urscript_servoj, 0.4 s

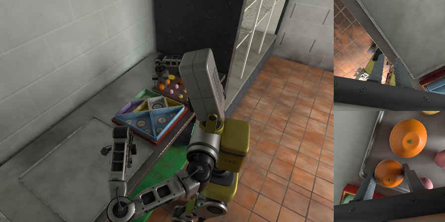R joints 102 72 -111 72 -83 82 -112, 444 -526 29, 0 0 -100, -93 -36 0, 55. L joints 95 48 -79 119 -80 101 97, 369 170 132, 0 0 -100, 43 -90 0, 22. Torso joints 418. Base. Camera 23 664 1031, 22 -68 -70, -96 -29 -1
servoj([1.7750, 1.2530, -1.9420, 1.2496, -1.4545, 1.4259, -1.9575]) # right
rq_move(127) # right
servoj([1.6522, 0.8456, -1.3851, 2.0713, -1.3998, 1.7585, 1.6868]) # left
rq_move(205) # left
set_torso([0.418])
set_base([0.000, 0.000, 0.0000])

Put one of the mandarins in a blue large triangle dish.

servoj([1.7911, 1.2560, -1.9342, 1.2538, -1.4591, 1.4485, -1.9554]) # right
rq_move(132) # right
set_base([0.000, 0.000, -0.0002])
